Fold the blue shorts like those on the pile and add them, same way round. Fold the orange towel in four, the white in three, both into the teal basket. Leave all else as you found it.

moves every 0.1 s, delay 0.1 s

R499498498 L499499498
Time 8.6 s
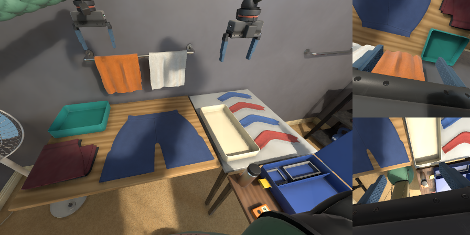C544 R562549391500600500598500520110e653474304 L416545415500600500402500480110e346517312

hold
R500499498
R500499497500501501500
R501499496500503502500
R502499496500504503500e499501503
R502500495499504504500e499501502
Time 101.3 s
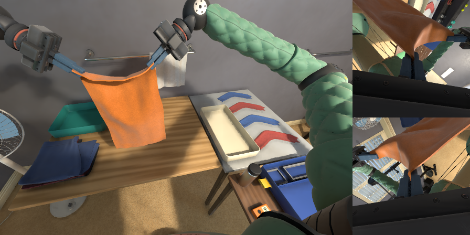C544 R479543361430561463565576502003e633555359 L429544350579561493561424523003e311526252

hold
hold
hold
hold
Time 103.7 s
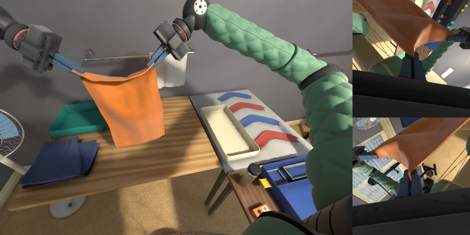C544 R479543361430561463565576502003e633555359 L429544350579561493561424523003e311526252

hold
hold
hold
hold
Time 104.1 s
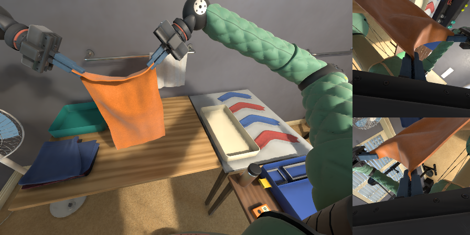C544 R479543361430561463565576502003e633555359 L429544350579561493561424523003e311526252

hold
hold
R502502498 L501501499
R503505498 L501505499
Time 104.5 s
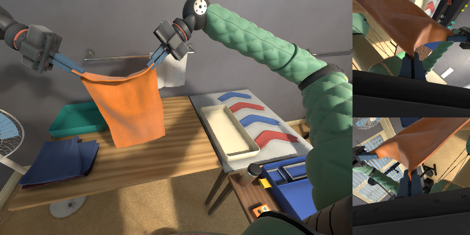C544 R479544361430561463565576502003e633555359 L429545350579561493561424523003e311526252

R503511498499500500500 L500510499499500500500
R503517498 L499515499498500500500
R503522499498500499500 L499520499498500499500
R503523500497500499500 L499522501497500499500
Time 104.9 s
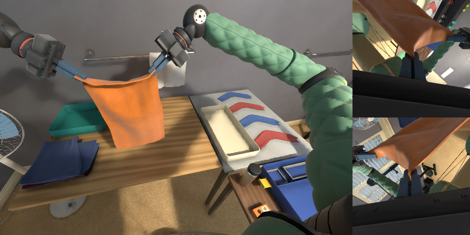C544 R479552361430561462565576501003e634560358 L428552350579560492560424525003e311529252

R501522505497500499500e498513500 L498522506496500500500
R499520512496500499500e496511502 L498519512496500500500
R498517517496500499500 L498516517496500499500
R498514520496500499500 L497514519496500499500e506500522
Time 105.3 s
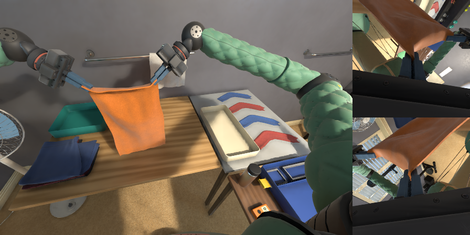C544 R479561366431559458566575496003e634564358 L427561355580559488559425529003e312532257

R498514520497500499500 L496514519497499500500e507500523
R498516518498501500500 L497515518498499500500e506505522
R497516517498501500500 L498516517498500500500e507506524
R497516517 L498516517498500500500e507505523
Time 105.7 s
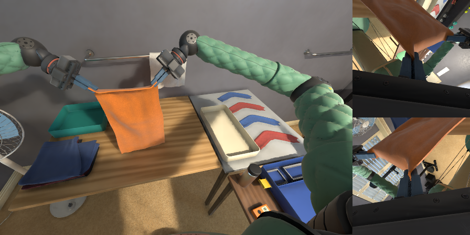C544 R477569374432558455567574493003e631569359 L425569364580558485559426532003e314533264

R497516518499500500500 L498515518e507505522
R498517518498500500500 L497517518499499500500e508506523
R498517518498500499500 L497518518498500500500e508505523
R497516518 L497516518498500500500
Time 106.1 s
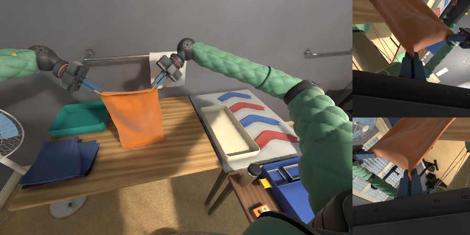C544 R476577383432557454567573492003e627572361 L423577372581557484559427534003e316534271

R497516517499501500500 L498516518
R498517517498501500500 L498517517499499500500
R498517518 L497516517
R497517518 L498516517
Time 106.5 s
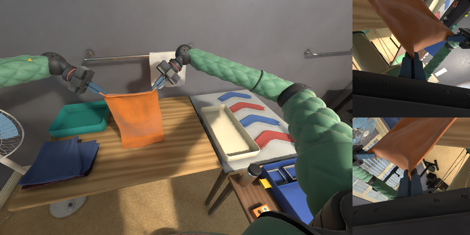C544 R474585391432556453567573490003e623577362 L422585381581556483558427536003e319537277

R497517517501500500500 L498516518
R497517518 L497517518
R497516518e485506506 L497517518501500500500
R497516518501501500500 L497517518
